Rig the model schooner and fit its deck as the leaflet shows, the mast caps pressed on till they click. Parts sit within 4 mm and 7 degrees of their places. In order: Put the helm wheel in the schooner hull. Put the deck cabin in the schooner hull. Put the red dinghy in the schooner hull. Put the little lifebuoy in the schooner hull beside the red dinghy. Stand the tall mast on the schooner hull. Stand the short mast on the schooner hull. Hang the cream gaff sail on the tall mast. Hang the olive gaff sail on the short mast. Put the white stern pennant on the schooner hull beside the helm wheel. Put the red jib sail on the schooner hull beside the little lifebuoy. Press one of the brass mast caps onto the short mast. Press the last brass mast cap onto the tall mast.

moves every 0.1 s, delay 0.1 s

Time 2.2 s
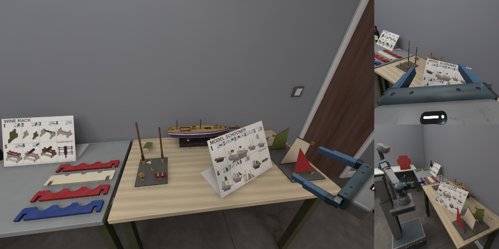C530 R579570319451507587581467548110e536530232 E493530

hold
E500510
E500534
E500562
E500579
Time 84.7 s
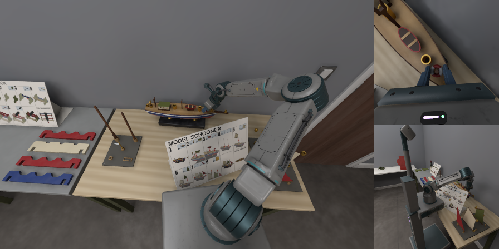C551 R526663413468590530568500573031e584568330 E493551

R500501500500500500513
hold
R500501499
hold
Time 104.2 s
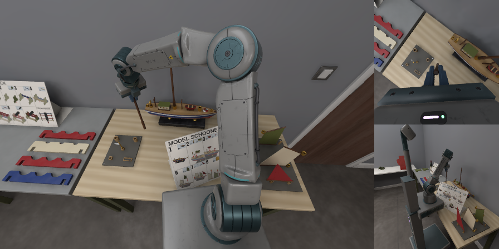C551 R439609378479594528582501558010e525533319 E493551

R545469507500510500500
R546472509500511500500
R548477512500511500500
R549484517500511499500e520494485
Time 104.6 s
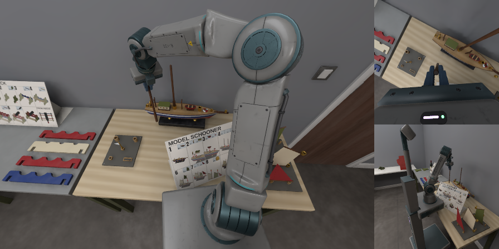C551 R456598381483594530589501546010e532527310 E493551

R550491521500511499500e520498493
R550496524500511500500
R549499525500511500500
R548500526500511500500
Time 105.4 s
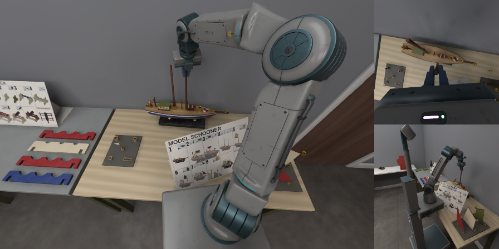C551 R500594404494594534599501515010e547528308 E493551

R543501523500508500500
R536503518500506500500
R524507512
R513511507501501499500
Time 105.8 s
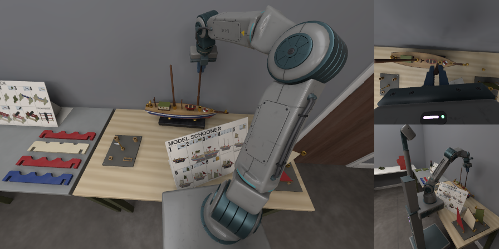C551 R516596412497594534600501506010e552531312 E493551

R505511502
R501507500
hold
R500502500
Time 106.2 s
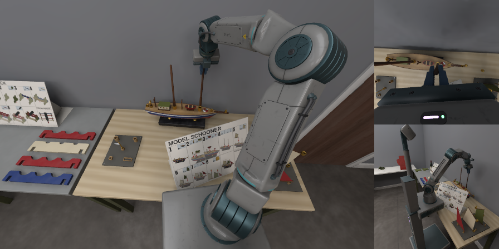C551 R517599413497594535600501506010e553532312 E493551

hold
hold
hold
R500504499
R500508499499500501500
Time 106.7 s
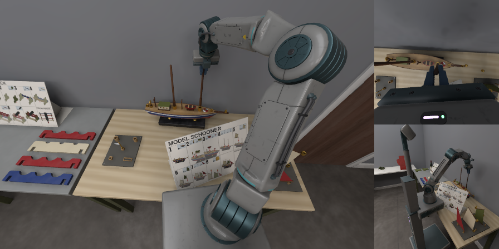C551 R517600413497594535600501506010e553532312 E493551

R501508500
R501506501
R500508500
R499511499
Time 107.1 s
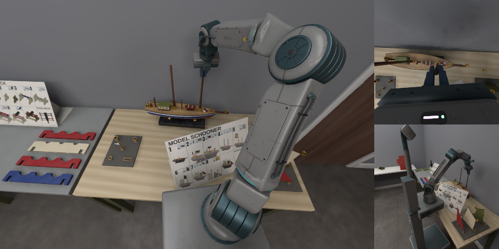C551 R517603413497594534600502506010e554533313 E493551

R500513499
R500512500
R500509500
R500506500
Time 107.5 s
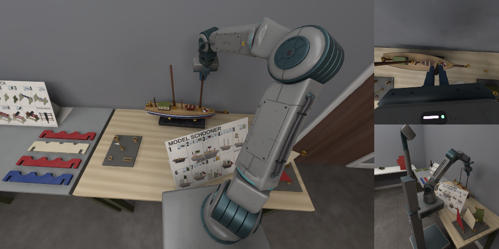C551 R517609413497594534600501506010e554534314 E493551

R500503499
hold
hold
hold
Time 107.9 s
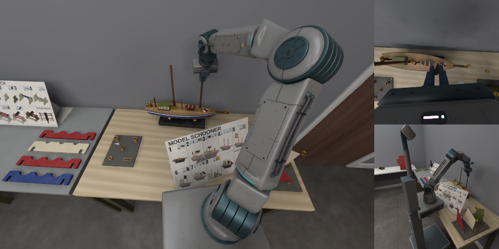C551 R517609413497594535600501506010e554534315 E493551

R500500500500501500513
hold
R500499500
hold
hold
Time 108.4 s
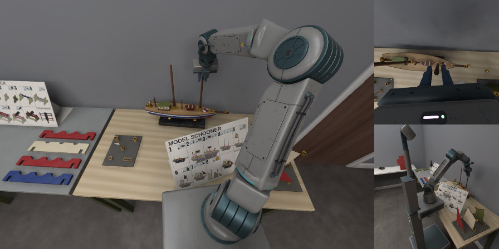C551 R517609412497594535600501505023e554533314 E493551

hold
hold
hold
hold
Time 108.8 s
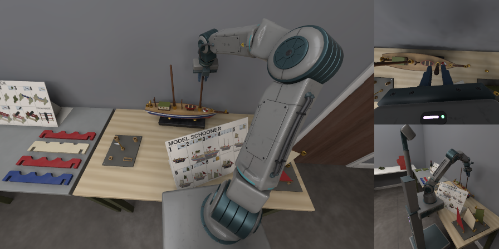C551 R517609412497594535600501505023e554533314 E493551

hold
R500491497
R501482493
R502473489501499500500
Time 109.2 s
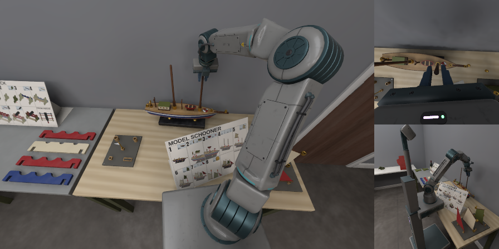C551 R517607412497594535600501505023e553532312 E493551

R503471487502498499500
R509477487505498497500
R515486488508498496520
R527491497509499496500
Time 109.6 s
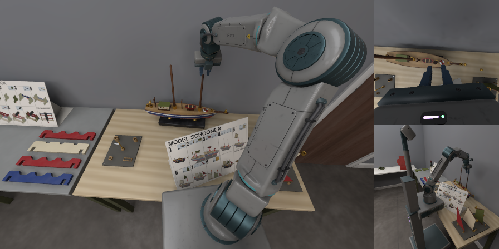C551 R519597407498592538600499507023e552527304 E493551

R536491507510502496500
R545490516512504495500
R549488518513504495500
R552485517514504494500
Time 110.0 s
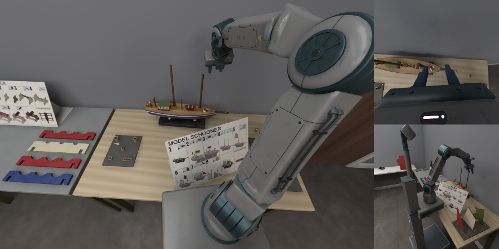C551 R536592410507584554599490503043e552523294 E493551

R555484517514504493500
R553483515514503493500
R552482512514501492500
R553480509514501491500
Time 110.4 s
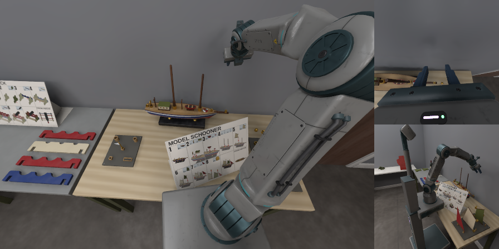C551 R559586417517570569598481496043e553522291 E493551

R553479508513501491500
R553479507513499490500
R554478504513498489500
R553477501512497489500
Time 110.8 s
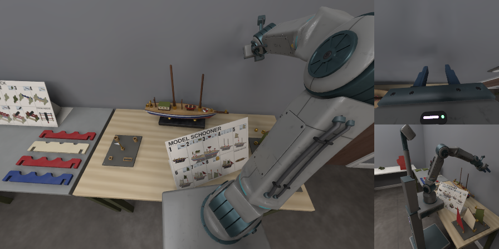C551 R582577420526552581594468491043e554522289 E493551

R552477499511497488500
R551479496510496487500
R548480494509494486500
R548482491507493486500
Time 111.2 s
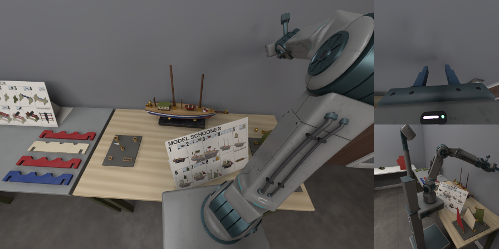C551 R601569420528536589589455490043e554522289 E493551

R547486488504491486500
R544492485502490486500
R540497483500489487500
R536506480497489488500
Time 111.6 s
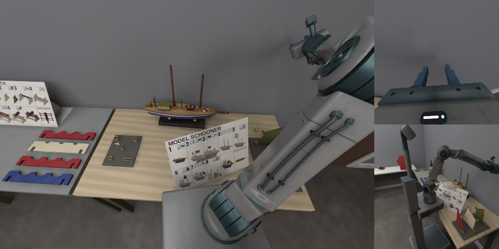C551 R623563414522524595577436498043e563525289 E493551

R534515477494488490500
R529524474492488492500
R526531472490488494500
R521537470488488496500
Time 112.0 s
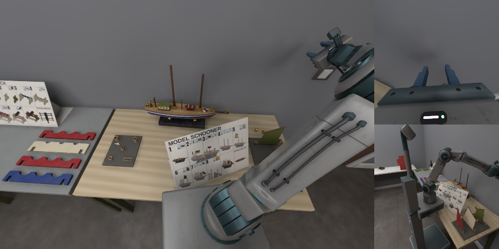C551 R635568405511529595567427515043e570528288 E493551

R519541468487489498500
R515543467487490500500
R512544466486490502500
R509544464485490503500
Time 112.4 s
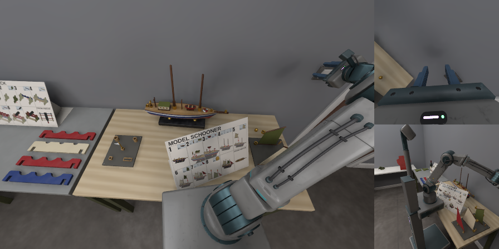C551 R644588390495548588559430541043e581534288 E493551

R507544463485491504500
R504542463486492505500
R502541462486492506500
R501540461486492506500
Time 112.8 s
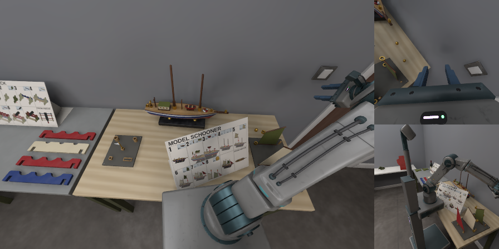C551 R647604376483562576556443560043e586538289 E493551

R500540459486492507500
R499539458485492508500
R498538457485492509500
R497536457486493510500
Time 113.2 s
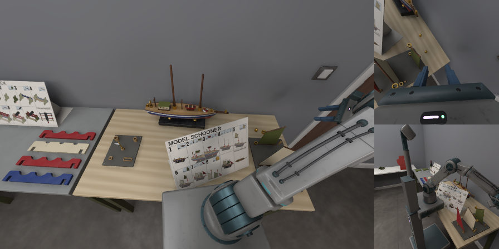C551 R647622359468574559553462576043e593544290 E493551

R497534456487493510500
R498531455487493510500
R498528456487494510500
R499523463490496508500
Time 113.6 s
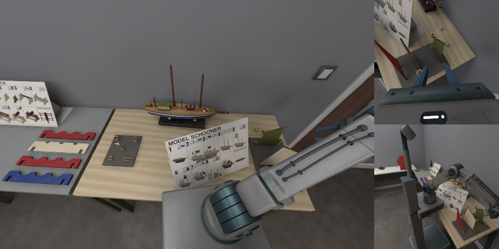C551 R646638337449578537547489587043e602554290 E493551

R500518472494498506500
R502513483497499503500
R503509491
R502505496
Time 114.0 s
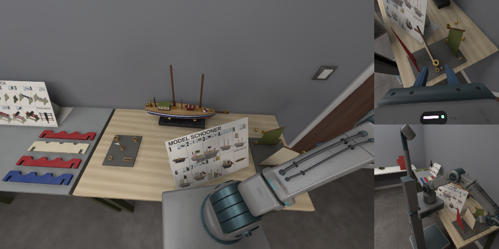C551 R646645327443576530545499589043e605558289 E493551

R501503497
hold
hold
hold
